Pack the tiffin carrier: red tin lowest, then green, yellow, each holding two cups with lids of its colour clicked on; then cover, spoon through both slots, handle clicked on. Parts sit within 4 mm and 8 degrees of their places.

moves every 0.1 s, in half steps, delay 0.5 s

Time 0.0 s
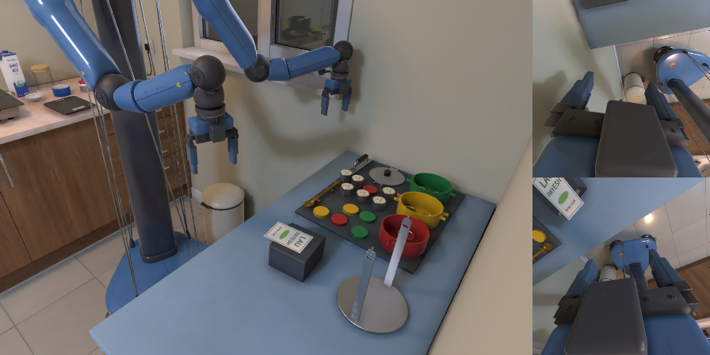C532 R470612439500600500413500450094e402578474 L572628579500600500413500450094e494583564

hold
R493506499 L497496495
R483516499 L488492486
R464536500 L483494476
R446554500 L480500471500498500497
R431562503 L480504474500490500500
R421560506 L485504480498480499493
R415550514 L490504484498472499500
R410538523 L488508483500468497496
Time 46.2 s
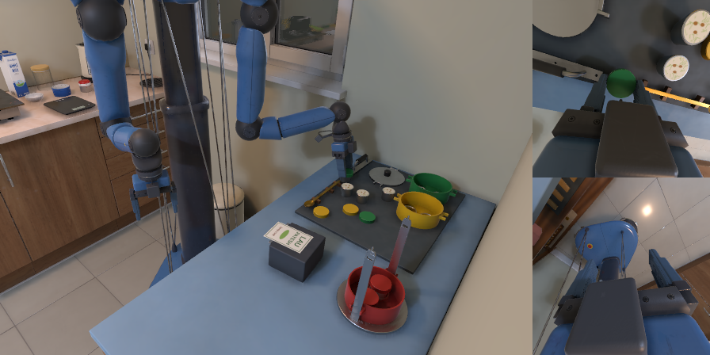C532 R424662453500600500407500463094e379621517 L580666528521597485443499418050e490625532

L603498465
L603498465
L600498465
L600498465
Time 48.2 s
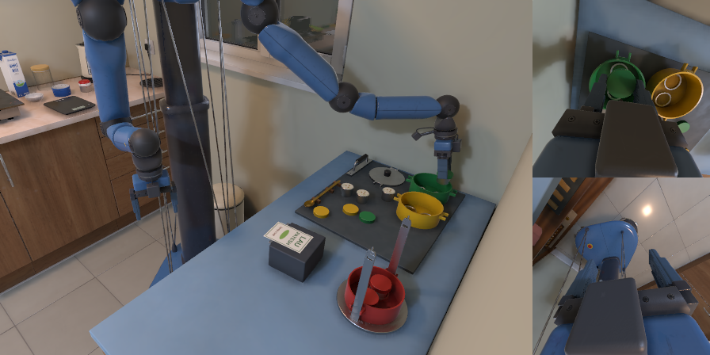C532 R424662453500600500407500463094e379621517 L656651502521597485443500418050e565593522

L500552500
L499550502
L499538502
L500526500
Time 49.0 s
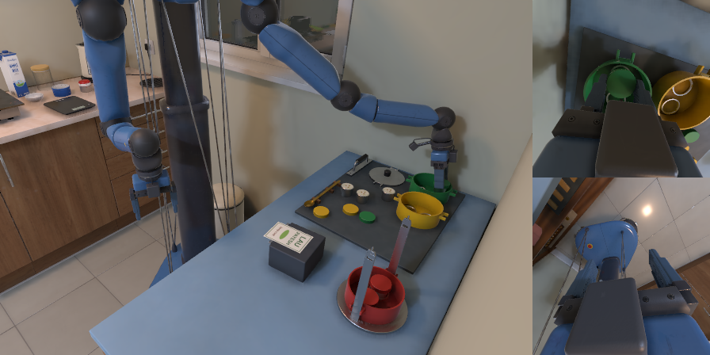C532 R424662453500600500407500463094e379621517 L656664502521597485443500418050e567591522

L498500499501500498510
L498500499501500498508
hold
hold
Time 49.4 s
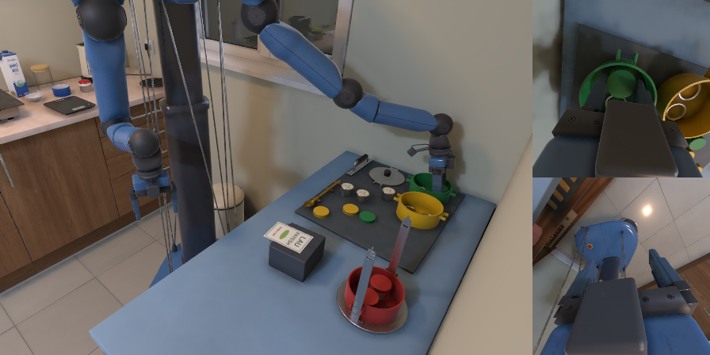C532 R424662453500600500407500463094e379621517 L656667502521597485443500418050e568590522

hold
hold
L499498502
L500484500
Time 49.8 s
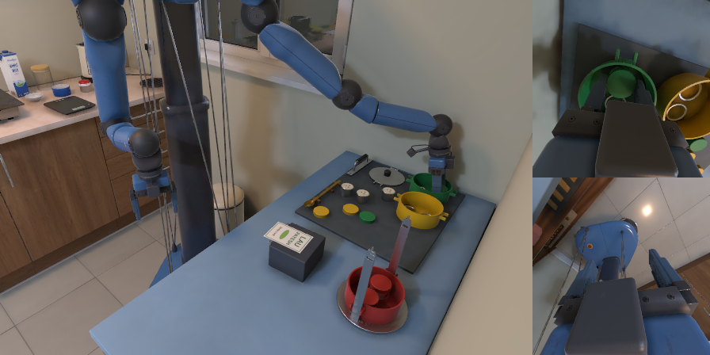C532 R424662453500600500407500463094e379621517 L656667502522597486443500418050e567590522

L500470500
L498456499
L491452498
L472464487500500503500
L445480476502500504500
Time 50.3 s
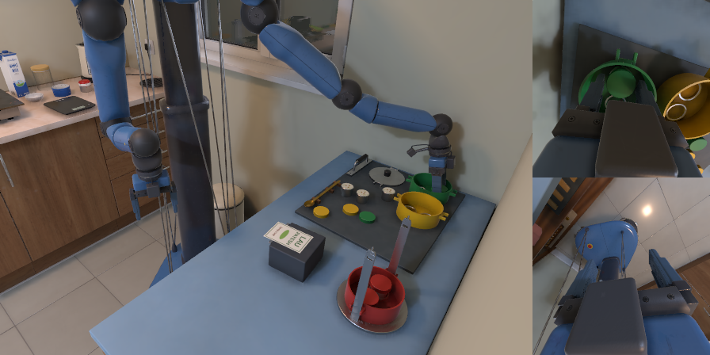C532 R424662453500600500407500463094e379621517 L656667502522597486443500418058e566591522

L422494466503500505500
L409502460503500505500
L404508456503500505500
L403510458505500507503
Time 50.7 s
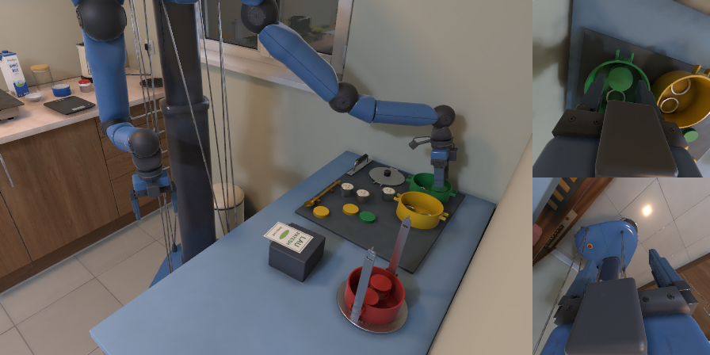C532 R424662453500600500407500463094e379621517 L655657501522597486443500418058e562596522

L403510458504500508500
L404512456504500508500
L404512456503500505500
L404510456503500505500
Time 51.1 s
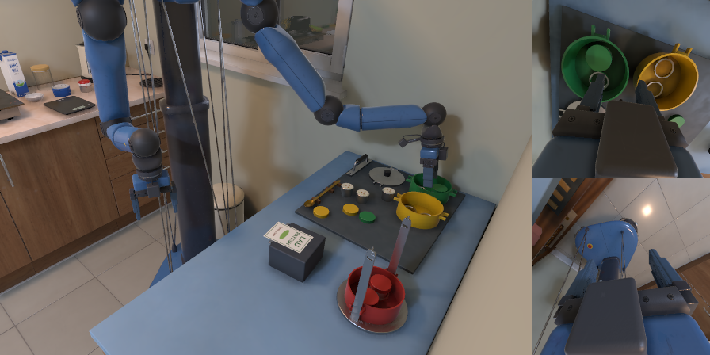C532 R424662453500600500407500463094e379621517 L638656494518598488443500417058e548608519

L403510458504500508500
L407510459504500508500
L413514461503500505500
L422520466503500505500
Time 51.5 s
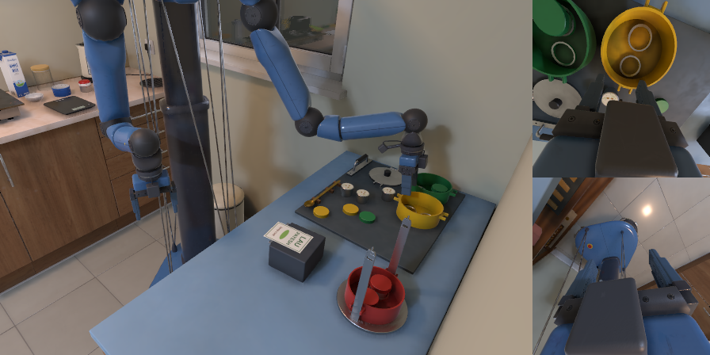C532 R424662453500600500407500463094e379621517 L617658484514599491444500417061e533616517

L446530477
L475538490
L493540497
L500536500
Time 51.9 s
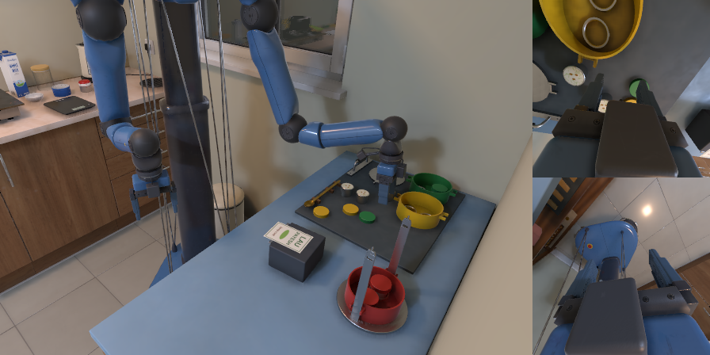C532 R424662453500600500407500463094e379621517 L596660474510599494444500417061e522620517

L500520500
hold
hold
hold
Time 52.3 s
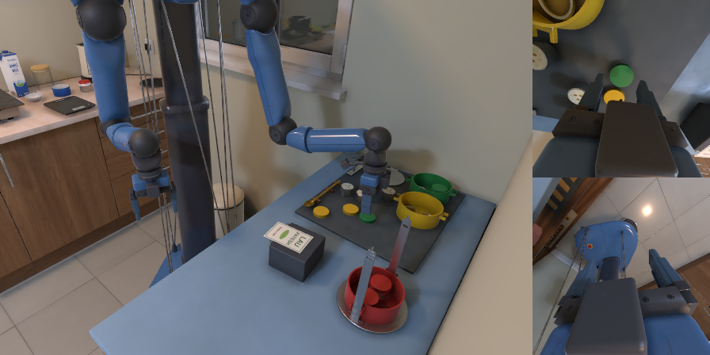C532 R424662453500600500407500463094e379621517 L586667470508600495444501417061e517622518

L502508501
L502516501
L502518501
L501516498
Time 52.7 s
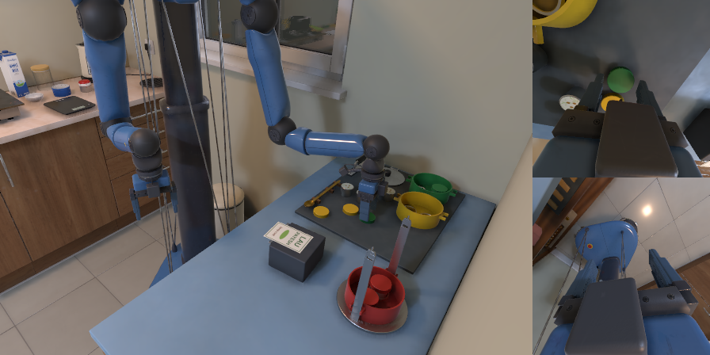C532 R424662453500600500407500463094e379621517 L586671470508600495444500417061e517622518

L500510500
hold
hold
L500500500500500500481
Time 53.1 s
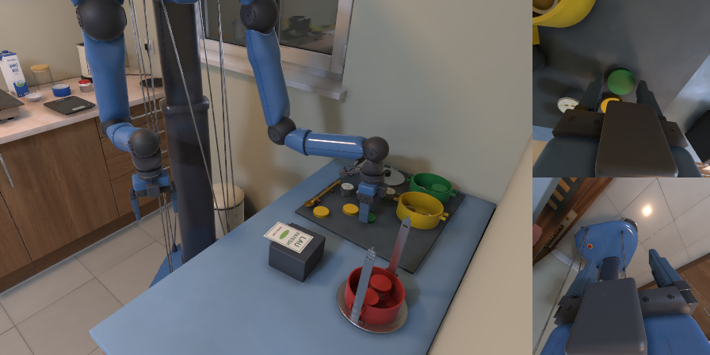C532 R424662453500600500407500463094e379621517 L587674470508600495444500417061e517622518

hold
hold
hold
hold
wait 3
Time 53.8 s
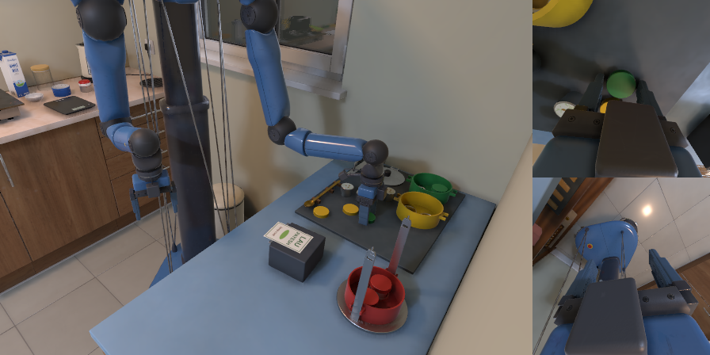C532 R424662453500600500407500463094e379621517 L587675470507600495444500417061e517622518

hold
hold
L500486500
L502468501
L508448509
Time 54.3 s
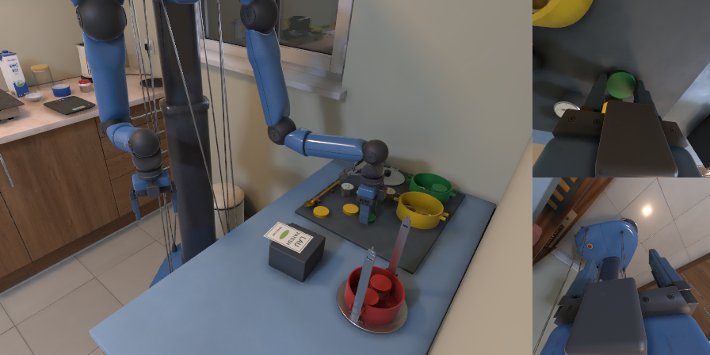C532 R424662453500600500407500463094e379621517 L587675470507600495444500417050e517622518

L518438522
L536444542
L552460560
L562476570
L565490573
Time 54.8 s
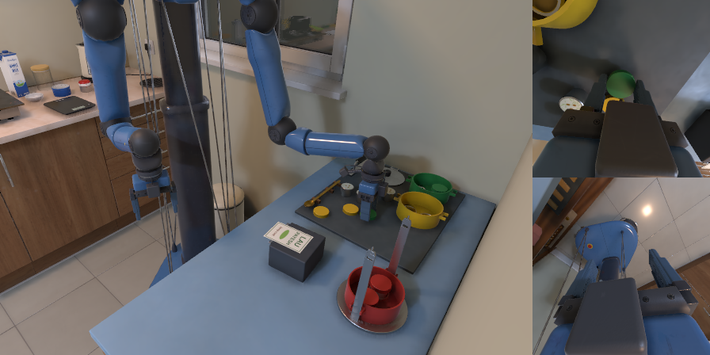C532 R424662453500600500407500463094e379621517 L587669471508600495444500417050e517622518

L563496571
L557498566
L542500549
L527500530
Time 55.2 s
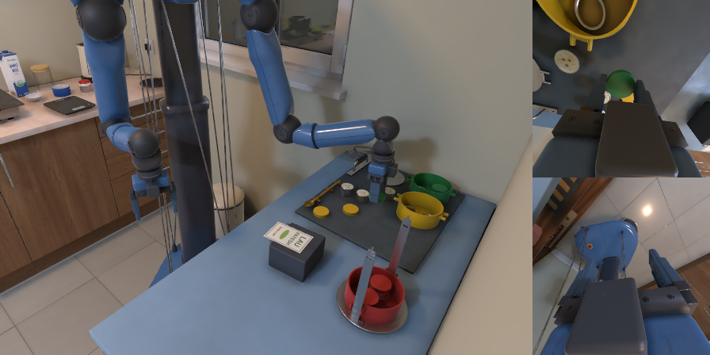C532 R424662453500600500407500463094e379621517 L598659483507600495444500417050e523620519

L513498513
hold
hold
L500500500
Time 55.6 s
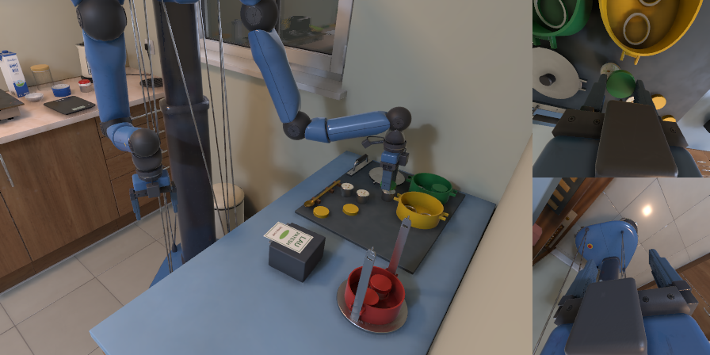C532 R424662453500600500407500463094e379621517 L609659497507600495444500417050e531618522

L500502500
L500512500
L498524499
L498530499
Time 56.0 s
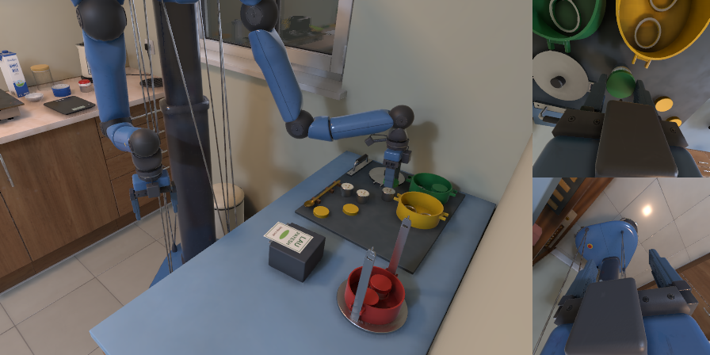C532 R424662453500600500407500463094e379621517 L611659499507600495444500417050e532618523

L500532500
L500530500
L500528500
L500524500
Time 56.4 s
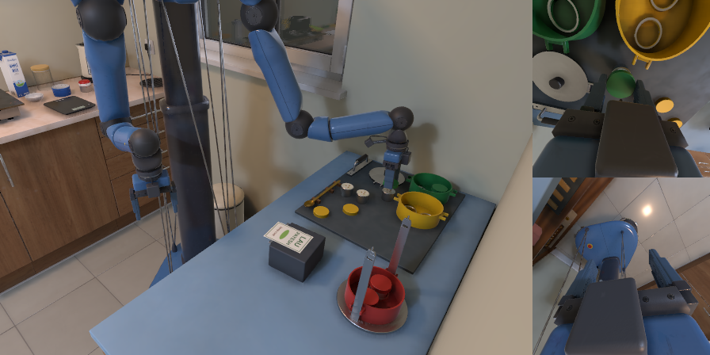C532 R424662453500600500407500463094e379621517 L611662499507600495444500417050e531618523

L500524500
L500526500
L500522500
L500504500
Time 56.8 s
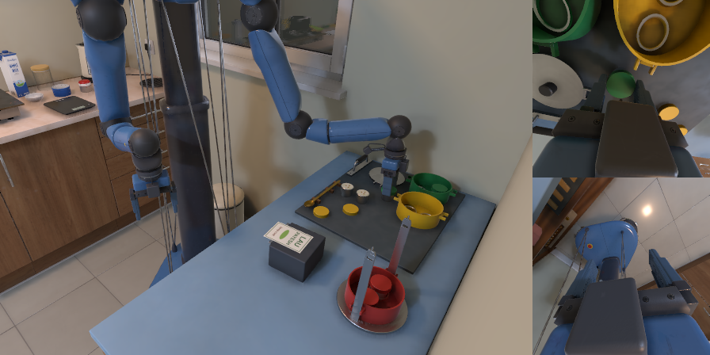C532 R424662453500600500407500463094e379621517 L611668498508600495444500417050e530618523

L500482500500502503500
L500446500
L505416504
L522422510
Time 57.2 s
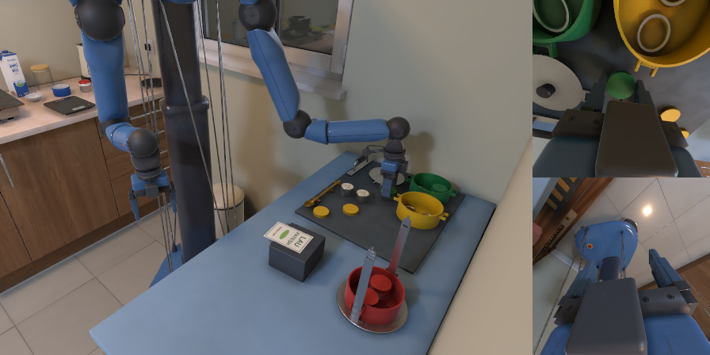C532 R423662453500600500407500463094e379621517 L611669498508600495444501417050e530618523

L547446518
L578474527
L599494533
L605500535
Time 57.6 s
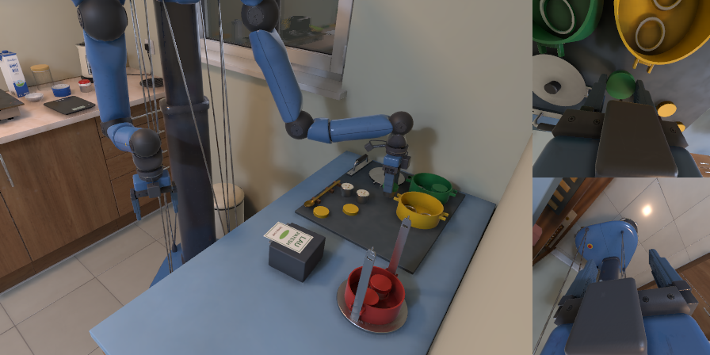C532 R424662453500600500407500463094e379621517 L612659499507600495443500418050e532617523

L597498532
L572496525
L545496518
L522498508
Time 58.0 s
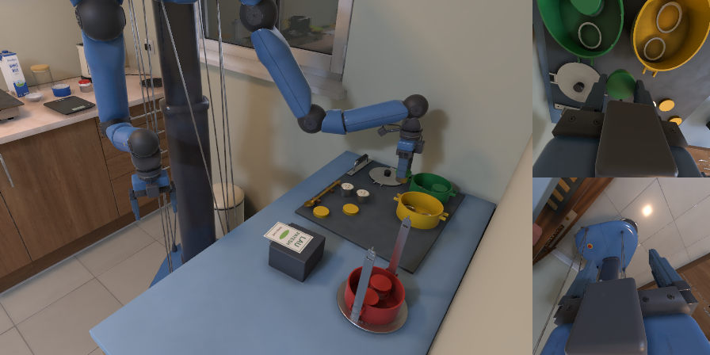C532 R424662453500600500407500463094e379621517 L627652504507600495443500418050e546609522

hold
L500500500
hold
L500502500
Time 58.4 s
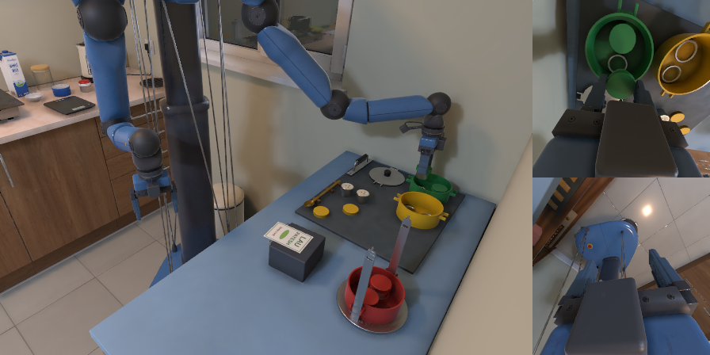C532 R424662453500600500407500463094e379621517 L643652510507600495443500418050e560598524

L500510500
L500520500
L498540499
L500552500
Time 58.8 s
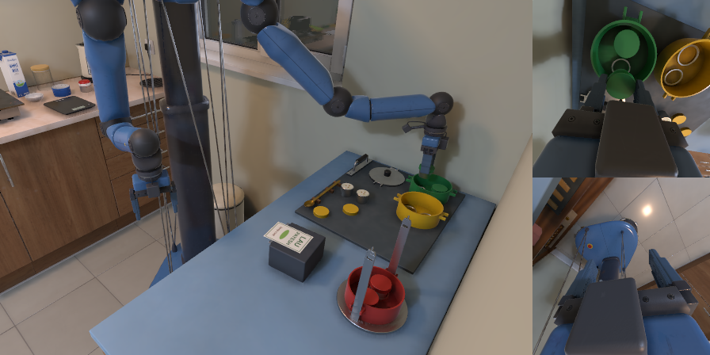C532 R424662453500600500407500463094e379621517 L644652510507600495443500418050e561598524

L500550500
L500538500
L500528500
L500520500
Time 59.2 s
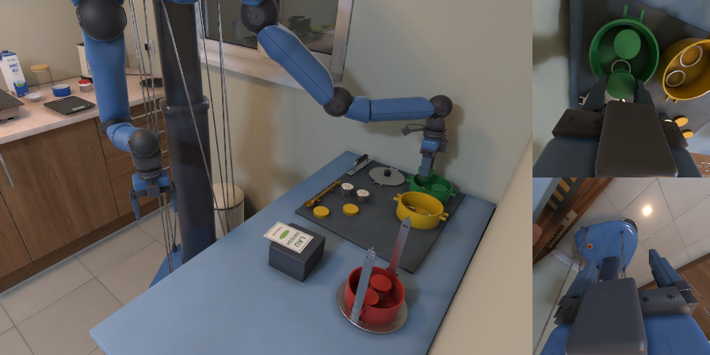C532 R424662453500600500407500463094e379621517 L644655510507600495443500418050e561598524

hold
hold
L497500500
hold
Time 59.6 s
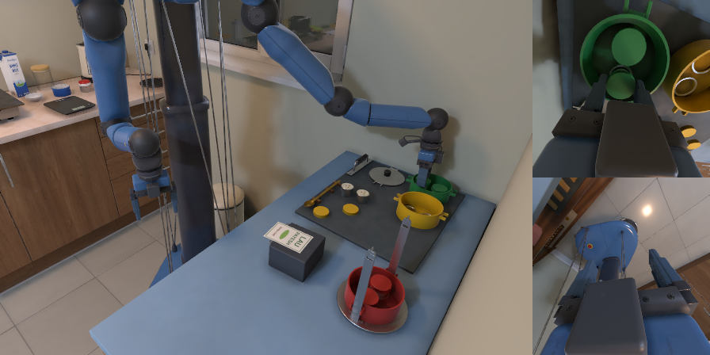C532 R424662453500600500407500463094e379621517 L644666510507600495443500418050e562597524

hold
L500500500500500500510
L500498500500500500507
hold
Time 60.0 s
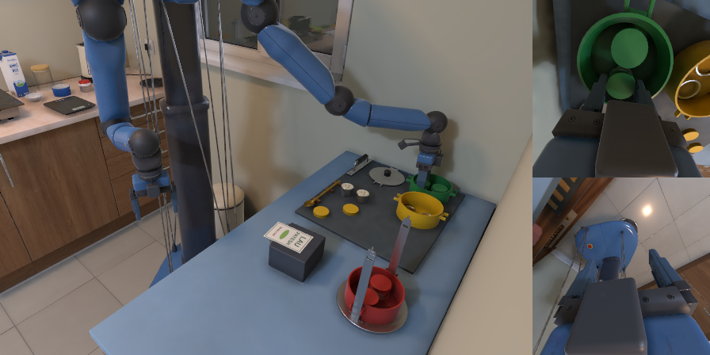C532 R424662453500600500407500463094e379621517 L644668510507600495443500418050e562597524

L500500500
L500498500
L500484500
L500470500
L502466494500498500500
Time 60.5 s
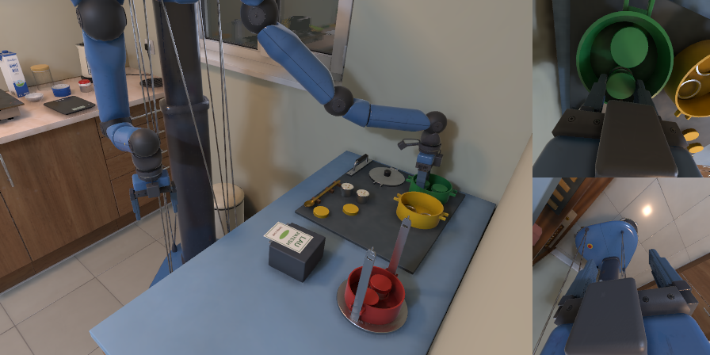C532 R424662453500600500407500463094e379621517 L644668510507600495443500418060e562597524

L503468487500494500490
L506478474498486496500
L508488465498476493489
L511492455496470492500
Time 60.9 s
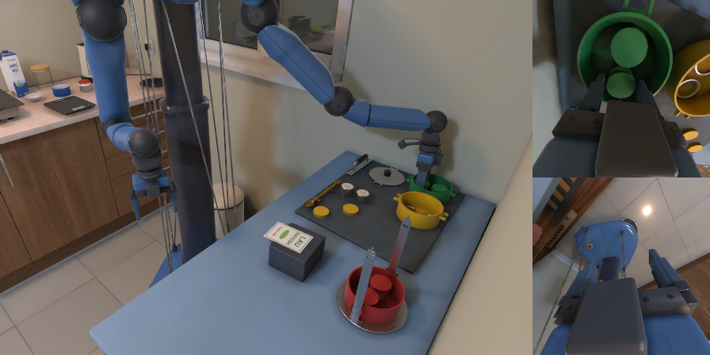C532 R424662453500600500407500463094e379621517 L644665510507600495443500418057e561597524

L513492449496466492489
L513492446496466492500
L512492450496468492496
L509494463498474493500
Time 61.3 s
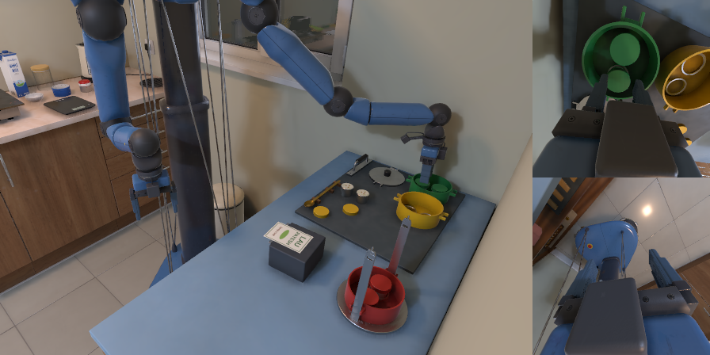C532 R424662453500600500407500463094e379621517 L645660506510599495450500413040e561598521

L504500475498484496500
L502510488498492496500
L501516496498498499500
L500512500
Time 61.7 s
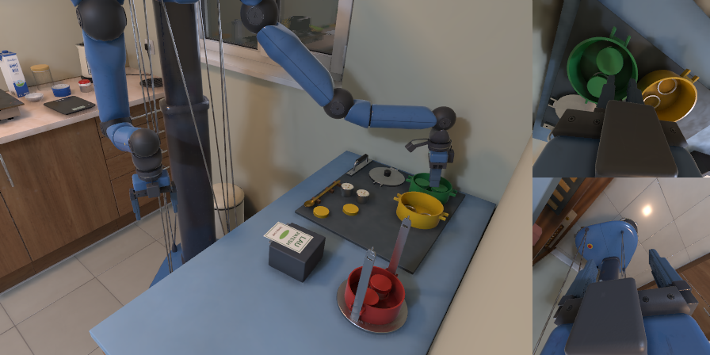C532 R424662453500600500407500463094e379621517 L648658495517598496474501404020e561596516

L500504500
hold
hold
L498512499
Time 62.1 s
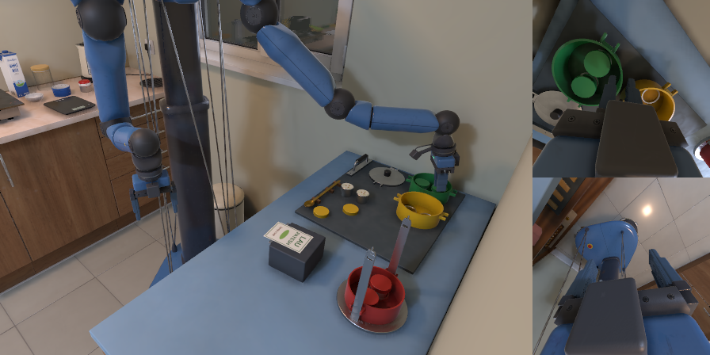C532 R424662453500600500407500463094e379621517 L649659490521598497484500401020e561596514

L498524499
L500532500
L500534500
L499532502
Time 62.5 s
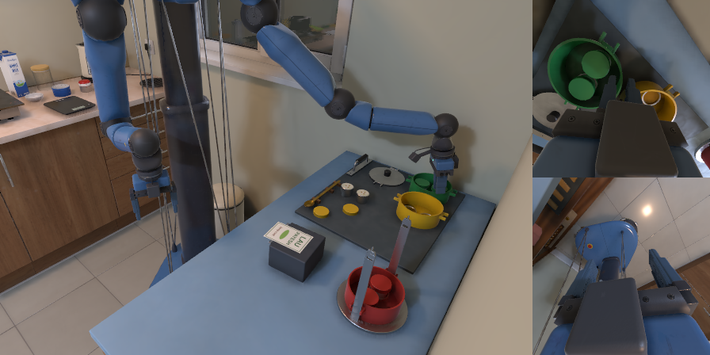C532 R424662453500600500407500463094e379621517 L649660490520598496484500401020e561596514

L500524500
L500512500
hold
hold
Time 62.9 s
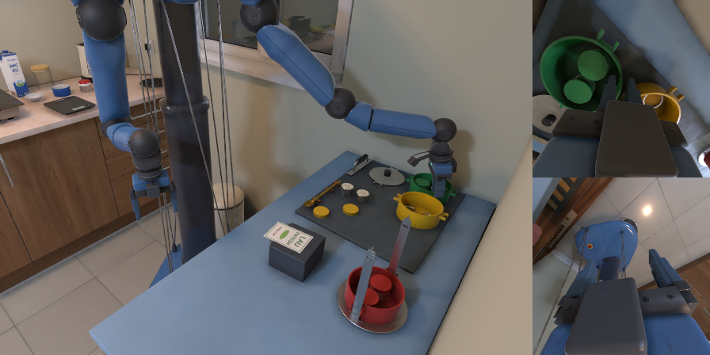C532 R424662453500600500407500463094e379621517 L649666490520598496484500401020e562595514

L499500502500500500480
hold
L500500500
hold
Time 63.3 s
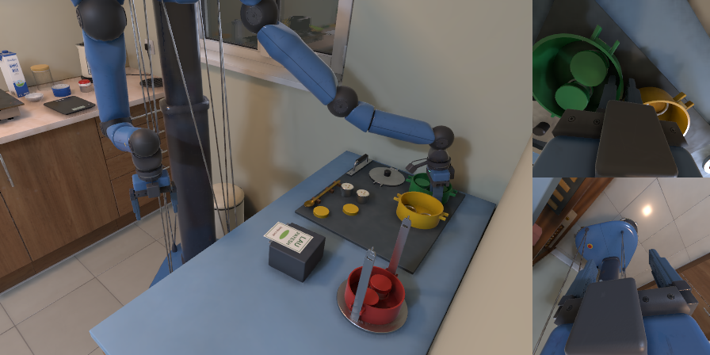C532 R424662453500600500407500463094e379621517 L649670490520598496484500401020e563594514

hold
hold
hold
hold
L498484499
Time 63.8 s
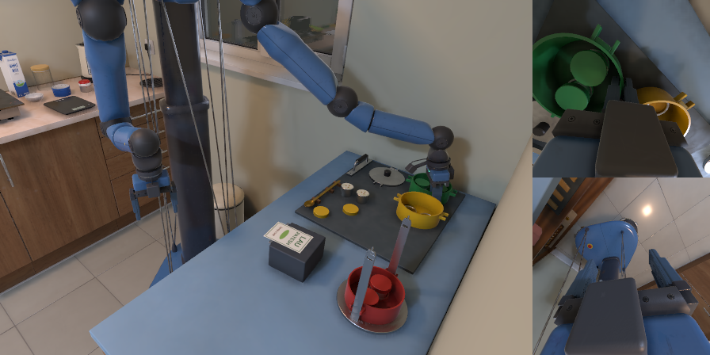C532 R424662453500600500407500463094e379621517 L649671490520598497484500401008e563594514

L498464499
L502438501
L500422500
L492426491
L483442479503502500500
L481458472501510498500
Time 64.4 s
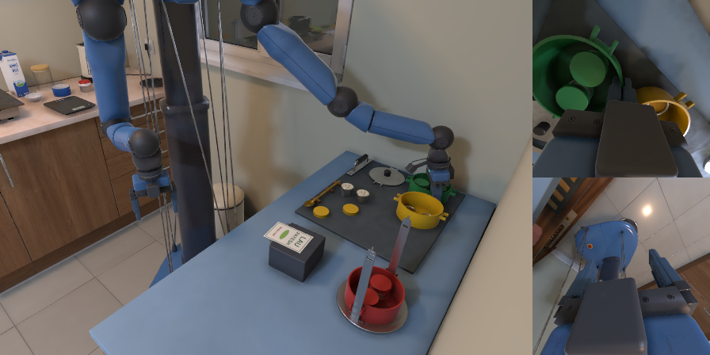C532 R424662453500600500407500463094e379621517 L649669490520598496484499401007e561595514

L479464468501518498500
L468458454503528497500
L458448441501534496500
L451442430501536496500
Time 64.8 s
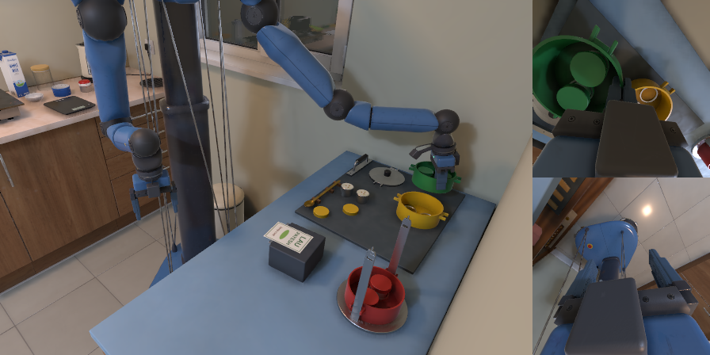C532 R424662453500600500407500463094e379621517 L648654489520598496484499401007e559597513

L448440425503536497500
L445438422501536496500
L446438423501536496500
L448440425501536496500
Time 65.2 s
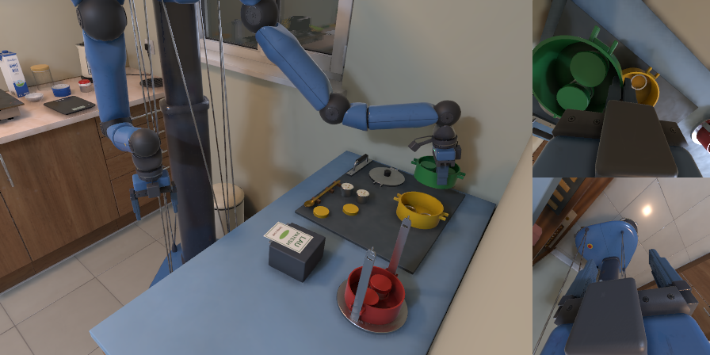C532 R424662453500600500407500463094e379621517 L642645479521597493468500405007e554601510

L448440425501536496500
L446440423501536496500
L445440422501538496500
L442448425501538496500
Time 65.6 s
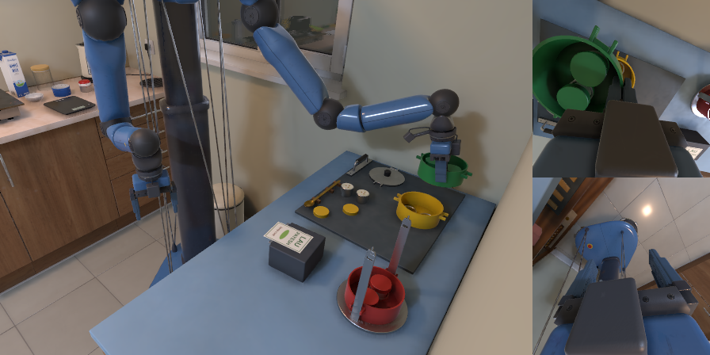C532 R424662453500600500407500463094e379621517 L631632463522597488444502417007e550602504

L440456431501536496500
L435466435501534496500
L427474434501534496500
L419484435501534496500
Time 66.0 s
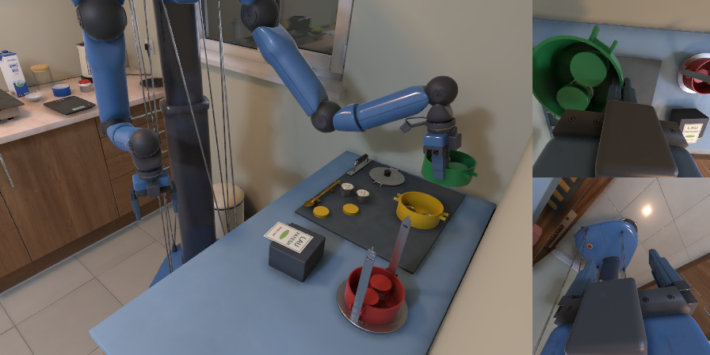C532 R424662453500600500407500463094e379621517 L619620446521596482423505436007e548599495

L413492436501534496500
L410498436501536496500
L409498437501536496500
L409498437500536497500
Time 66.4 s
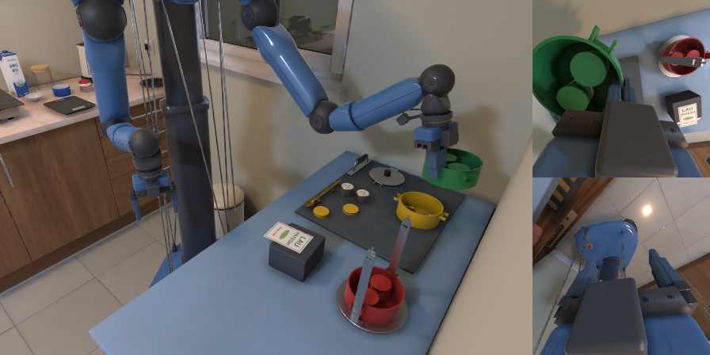C532 R424662453500600500407500463094e379621517 L606611430518596477409507460007e544598488

L410496436498536496500
L412496437499536494500
L415496442499536494500
L432498453501532496500
